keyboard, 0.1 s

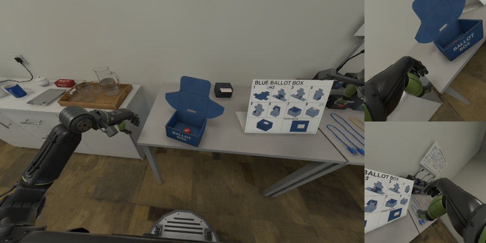R 545 226 348, 43 81 39, 60 -58 55, 54, tips 15 12 124, 21 81 125, 4 82 126, -12 82 122, -28 83 109. L -227 424 368, 8 98 17, -47 19 -86, 31, tips 15 -24 124, 21 -70 125, 4 -71 125, -13 -71 122, -28 -73 109. Base. Head 3 46. Camera 572, 0 72 69, 100 0 0

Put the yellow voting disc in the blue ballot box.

L> x1 B -13 -24 2.3
